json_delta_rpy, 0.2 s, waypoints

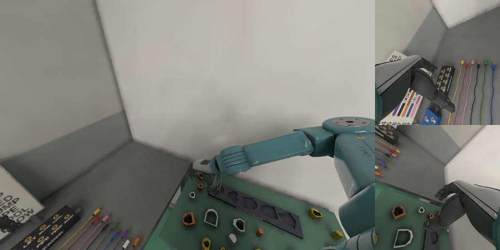R 379 -223 235, 0 -1 -100, 96 28 0, 73, tips 15 3 124, 24 90 125, 6 92 125. L 409 341 257, 0 0 -100, -100 0 0, 96, tips 15 12 123, 21 -106 124, 4 -106 125. Base. Head -25 30. Camera 108 -38 690, 79 -36 -50, -42 -91 0

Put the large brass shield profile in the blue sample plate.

{"right": {"position": {"x": -51.3, "y": -26.7, "z": -92.7}, "rotation": {"roll": 0.1, "pitch": -0.2, "yaw": 23.1}, "grip": 0.76, "thumb": {"thumb_x": 0.0, "thumb_y": 0.5, "thumb_z": 0.1}, "index": {"index_x": 0.0, "index_y": 0.2, "index_z": 0.0}, "middle": {"middle_x": 0.0, "middle_y": -1.4, "middle_z": 0.0}}, "left": {"position": {"x": 0.3, "y": -0.3, "z": 0.4}}, "base": {"forward": 0.2, "left": 0.1, "turn_left": 0.0}, "head": {"pan": 0.1, "tilt": 0.1}}
